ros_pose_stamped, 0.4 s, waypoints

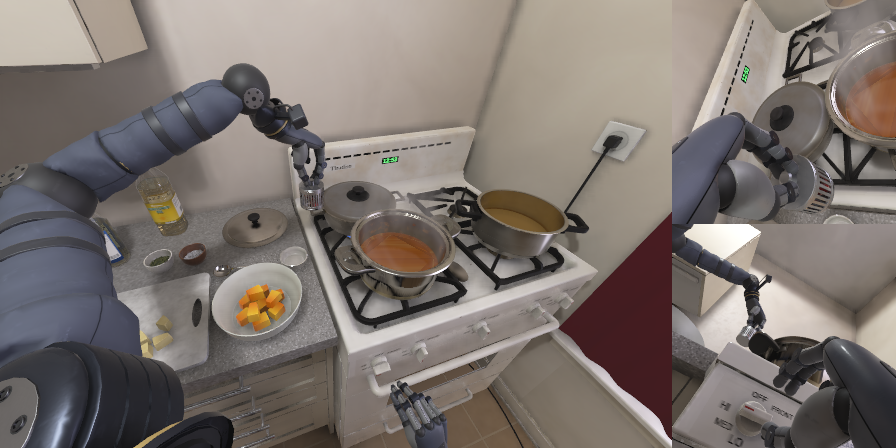R 382 48 821, 50 86 1, 1 -2 100, 35, tips 15 22 125, 23 72 125, 6 72 125, -10 40 66, -21 39 60. L 533 371 1194, 0 -1 -100, -98 20 0, 6, tips 14 -39 124, 23 -59 125, 6 -63 125, -10 -43 56, -22 -42 51. Base. Head 32 38. Camera 124 46 1474, 67 42 -61, 53 -85 0
right_pose: {position: {x: 0.3823, y: 0.0476, z: 0.8213}, orientation: {x: 0.191, y: 0.677, z: 0.688, w: 0.178}}
right_gripper: {position: 0.0349}
right_thumb: {thumb_x: 0.0154, thumb_y: 0.0220, thumb_z: 0.1245}
right_index: {index_x: 0.0234, index_y: 0.0719, index_z: 0.1254}
right_middle: {middle_x: 0.0063, middle_y: 0.0720, middle_z: 0.1254}
right_ring: {ring_x: -0.0098, ring_y: 0.0404, ring_z: 0.0660}
right_little: {little_x: -0.0214, little_y: 0.0387, little_z: 0.0598}
left_pose: {position: {x: 0.5332, y: 0.3709, z: 1.1940}, orientation: {x: 0.634, y: -0.773, z: 0.002, w: 0.003}}
left_gripper: {position: 0.0063}
left_thumb: {thumb_x: 0.0140, thumb_y: -0.0395, thumb_z: 0.1241}
left_index: {index_x: 0.0230, index_y: -0.0590, index_z: 0.1249}
left_middle: {middle_x: 0.0058, middle_y: -0.0626, middle_z: 0.1253}
left_ring: {ring_x: -0.0102, ring_y: -0.0428, ring_z: 0.0560}
left_little: {little_x: -0.0218, little_y: -0.0419, little_z: 0.0506}
base: {forward: 0.0000, left: 0.0000, turn_left: 0.000}
head: {pan: 0.558, tilt: 0.662}

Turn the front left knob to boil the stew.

right_pose: {position: {x: 0.3822, y: 0.0475, z: 0.8213}, orientation: {x: 0.187, y: 0.678, z: 0.687, w: 0.183}}
right_gripper: {position: 0.0348}
right_thumb: {thumb_x: 0.0155, thumb_y: 0.0215, thumb_z: 0.1245}
right_index: {index_x: 0.0234, index_y: 0.0723, index_z: 0.1253}
right_middle: {middle_x: 0.0062, middle_y: 0.0723, middle_z: 0.1253}
right_ring: {ring_x: -0.0098, ring_y: 0.0407, ring_z: 0.0657}
right_little: {little_x: -0.0213, little_y: 0.0387, little_z: 0.0599}
left_pose: {position: {x: 0.5331, y: 0.3707, z: 1.1945}, orientation: {x: 0.634, y: -0.773, z: 0.002, w: 0.002}}
left_gripper: {position: 0.0000}
left_thumb: {thumb_x: 0.0167, thumb_y: -0.0585, thumb_z: 0.1162}
left_index: {index_x: 0.0214, index_y: -0.0494, index_z: 0.1211}
left_middle: {middle_x: 0.0059, middle_y: -0.0524, middle_z: 0.1205}
left_ring: {ring_x: -0.0103, ring_y: -0.0431, ring_z: 0.0559}
left_little: {little_x: -0.0209, little_y: -0.0404, little_z: 0.0517}
base: {forward: 0.0004, left: 0.0000, turn_left: -0.001}
